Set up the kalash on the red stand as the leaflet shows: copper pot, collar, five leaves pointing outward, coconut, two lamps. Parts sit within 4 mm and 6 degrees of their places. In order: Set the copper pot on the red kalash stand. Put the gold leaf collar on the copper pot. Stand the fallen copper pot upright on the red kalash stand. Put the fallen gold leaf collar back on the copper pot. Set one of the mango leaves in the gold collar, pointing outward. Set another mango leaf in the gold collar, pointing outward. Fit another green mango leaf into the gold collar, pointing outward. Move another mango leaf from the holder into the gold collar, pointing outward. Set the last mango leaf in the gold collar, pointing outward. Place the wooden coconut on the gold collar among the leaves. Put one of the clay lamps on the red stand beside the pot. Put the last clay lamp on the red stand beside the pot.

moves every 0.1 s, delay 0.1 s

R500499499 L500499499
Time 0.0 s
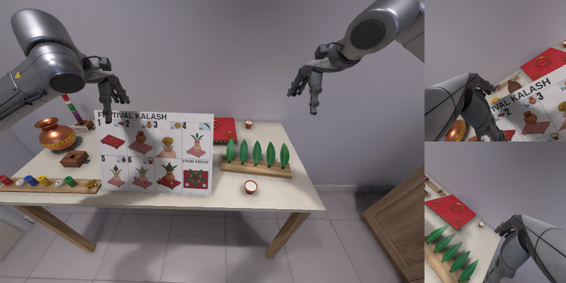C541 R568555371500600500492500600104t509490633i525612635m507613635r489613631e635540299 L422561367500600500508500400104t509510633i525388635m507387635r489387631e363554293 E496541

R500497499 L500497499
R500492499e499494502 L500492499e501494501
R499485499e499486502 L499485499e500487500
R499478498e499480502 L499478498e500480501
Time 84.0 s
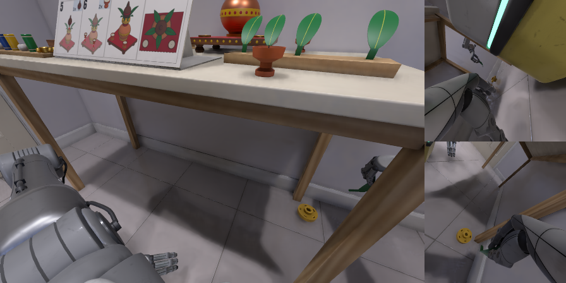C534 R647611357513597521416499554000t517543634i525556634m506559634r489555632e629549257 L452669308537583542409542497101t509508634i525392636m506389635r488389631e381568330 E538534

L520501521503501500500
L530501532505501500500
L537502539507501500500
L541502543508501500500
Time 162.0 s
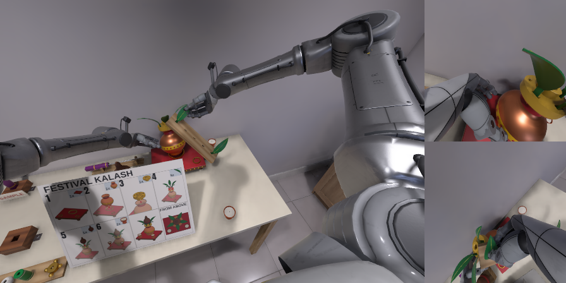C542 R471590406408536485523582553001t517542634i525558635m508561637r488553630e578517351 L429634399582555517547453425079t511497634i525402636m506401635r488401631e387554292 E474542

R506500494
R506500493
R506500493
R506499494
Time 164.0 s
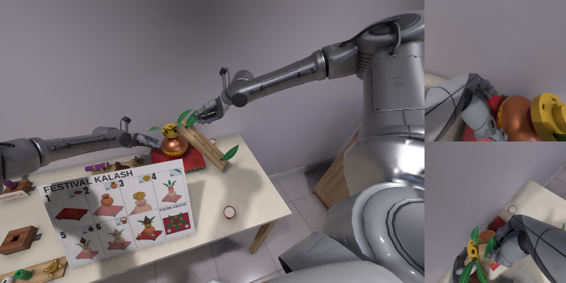C542 R482592399408536485523582553001t517542634i525558635m508561637r488553630e589516346 L429634399582555517547453425079t511497634i525402636m506401635r488401631e387554292 E474542

hold
R503499497
R506500496
R508501496
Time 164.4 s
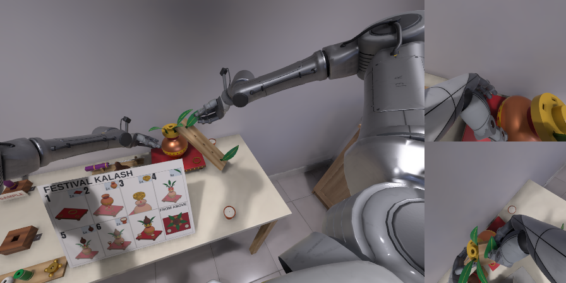C542 R483593399408536485523582553001t517542634i525558635m508561637r488553630e590517345 L429634399582555517547453425079t511497634i525402636m506401635r488401631e387554291 E474542

R508501496
R508501496
R508501496
R508500496e501499499
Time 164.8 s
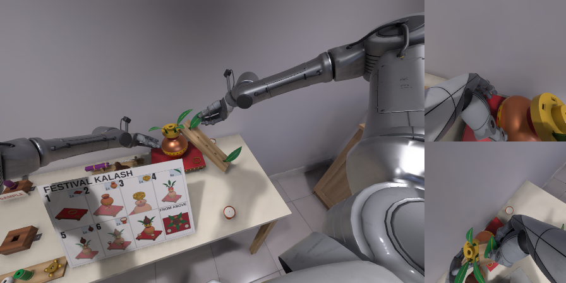C542 R486594398408536485523582553001t517542634i525558635m508561637r488553630e593517344 L429634399582555517547453425079t511497634i525402636m506401635r488401631e387554292 E474542

R508500496
R510500495
R513500495
R517500494
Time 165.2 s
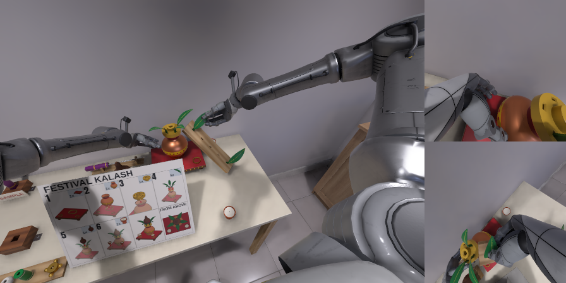C542 R491594397408536485523582553001t517542634i525558635m508561637r488553630e596517342 L429634399582555517547453425079t511497634i525402636m506401635r488401631e387554292 E474542

R518501493
R517501494
R515500494
R509499496
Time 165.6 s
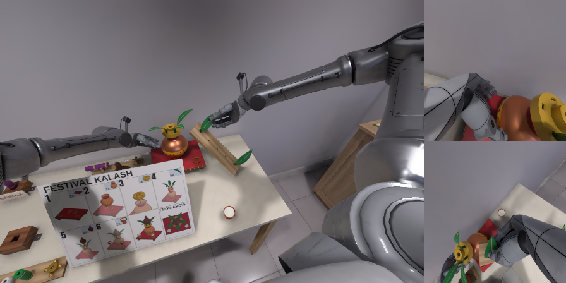C542 R498595396408536485523582553001t517542634i525558635m508561637r488553630e601517338 L429634399582555517547453425079t511497634i525402636m506401635r488401631e387554292 E474542

hold
R499499498499500499500
hold
hold
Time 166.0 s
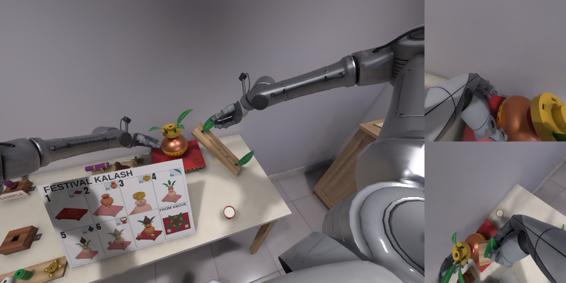C542 R500596395408536484523582553001t517542634i525558635m508561637r488553630e603518337 L429634399582555517547453425079t511497634i525402636m506401635r488401631e387554292 E474542

hold
hold
hold
hold
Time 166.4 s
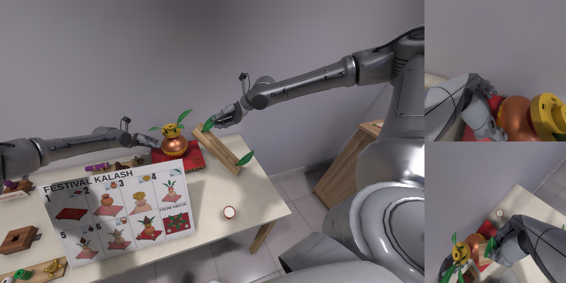C542 R500596395408536484523582553001t517542634i525558635m508561637r488553630e603518337 L429634399582555517547453425079t511497634i525402636m506401635r488401631e387554292 E474542

R507499490499494500500
R515499481498487500500
R520499475497482501500t503512496m498487493
R520500472497480501500
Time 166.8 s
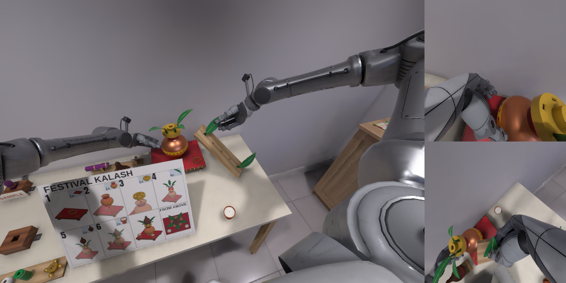C542 R504596390411536473517583554001t517542634i525558635m508561637r488553630e606518335 L429634399582555517547453425079t511497634i525402636m506401635r488401631e387554292 E474542

R516502471497479501500m498485493
R512505471497480500500
R508509471496481500500
R506512472496481500500e493507509
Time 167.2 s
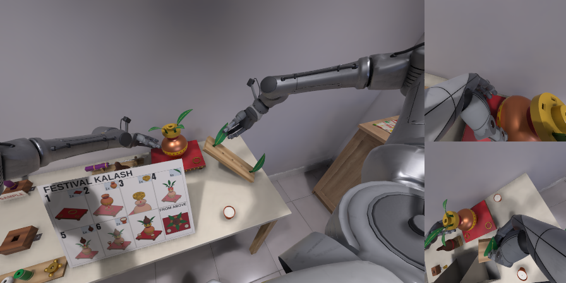C542 R512598377422533447500585553001t517542634i525557635m508561637r488553630e610522333 L429634399582555517547453425079t511497634i525402636m506401635r488401631e387554292 E474542

R504514473497482499500e491505510
R501514477498485499500
R494516484498490498500
R487518491499496497500
